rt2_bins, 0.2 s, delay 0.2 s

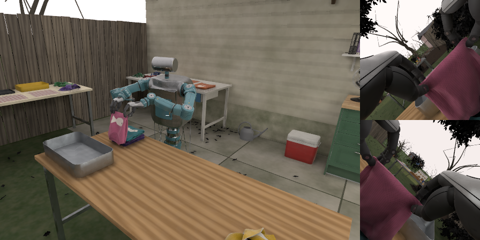R 619 -74 1026, 53 16 -83, 79 24 56, 4, tips 16 39 123, 22 58 125, 5 59 125. L 619 63 1028, 54 -16 -83, -79 24 -56, 3, tips 16 -40 122, 21 -58 124, 4 -58 124. Base. Camera 1658 1286 1576, -76 -55 -34, -59 80 2

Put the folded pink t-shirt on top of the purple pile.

0 113 128 122 128 128 128 255 128 128 128 128 128 128 128 128 128 113 128 122 128 128 128 255 128 128 128 128 128 128 128 128 128 128 128 128
